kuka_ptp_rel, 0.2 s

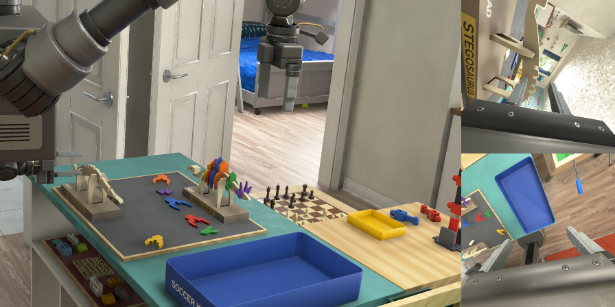R joints 136 20 -132 83 -75 45 143, 566 -263 1263, 0 0 -100, 0 -100 0, 110. L joints -37 53 -49 115 72 11 -43, 283 410 899, 100 3 -6, 5 22 97, 43. Torso joints 813. Camera -67 -1503 1577, 38 87 -30, 92 -37 9

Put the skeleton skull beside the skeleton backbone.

R: PTP_REL {A1 -0.27, A2 -0.34, A3 -0.24, A4 -0.64, A5 0.02, A6 0.21, A7 -0.35}
L: PTP_REL {A1 -4.91, A2 11.63, A3 4.85, A4 12.45, A5 -3.48, A6 -15.64, A7 3.43}
L: GRIP(37.7)
